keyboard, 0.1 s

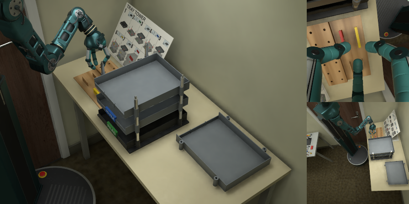R -259 1143 1469, 2 98 -22, -99 5 11, 30, tips 0 -23 153, 20 12 153, -20 11 152. Base. Camera 1363, 0 68 73, 100 0 0

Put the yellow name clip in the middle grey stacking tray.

> a2 f24 w3 i1 e3
